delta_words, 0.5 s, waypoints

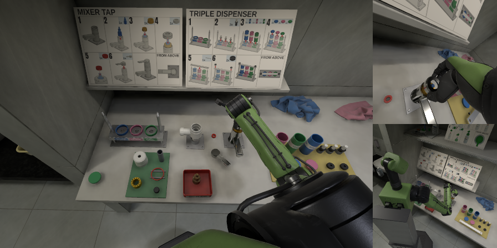R 239 640 487, 0 100 -1, 72 0 69, 42, tips 15 19 124, 23 76 125, 7 75 125, -10 44 56. Base. Head -25 53. Camera 787, 0 80 60, 100 0 0

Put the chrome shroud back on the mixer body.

R right 1 down 23 near 1 ccw 4 close 14t505547480i498474493m499476491r500500500 B500500500
